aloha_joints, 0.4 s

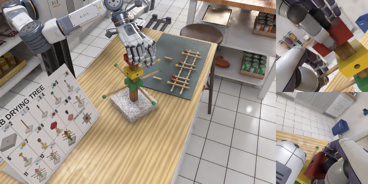R joints 96 15 -73 74 56 -93 62, 674 -42 288, 1 1 -100, 99 -16 1, 52, tips 15 13 124, 21 82 125, 4 78 125, -13 78 121, -28 75 109. L joints 85 25 -81 96 29 -71 66, 686 28 220, 44 0 -90, -89 16 -43, 4, tips 14 -38 124, 24 -56 125, 6 -57 125, -10 -43 56, -22 -42 51. Torso joints 691. Base. Camera 1229 -622 882, -48 52 -70, 73 68 1
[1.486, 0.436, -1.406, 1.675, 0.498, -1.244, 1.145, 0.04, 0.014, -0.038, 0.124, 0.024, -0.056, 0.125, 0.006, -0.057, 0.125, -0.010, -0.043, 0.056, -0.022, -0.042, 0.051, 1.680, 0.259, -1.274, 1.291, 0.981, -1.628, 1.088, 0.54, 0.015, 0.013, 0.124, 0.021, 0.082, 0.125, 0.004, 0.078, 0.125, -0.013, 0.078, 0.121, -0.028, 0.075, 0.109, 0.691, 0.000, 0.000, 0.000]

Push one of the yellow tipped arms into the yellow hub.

[1.485, 0.402, -1.406, 1.661, 0.491, -1.258, 1.153, 0.00, 0.018, -0.060, 0.115, 0.022, -0.045, 0.120, 0.006, -0.045, 0.119, -0.011, -0.042, 0.056, -0.021, -0.041, 0.051, 1.673, 0.255, -1.277, 1.283, 0.983, -1.626, 1.091, 0.38, 0.020, 0.048, 0.115, 0.020, 0.062, 0.122, 0.005, 0.067, 0.123, -0.012, 0.073, 0.121, -0.027, 0.075, 0.109, 0.691, 0.000, 0.000, 0.000]
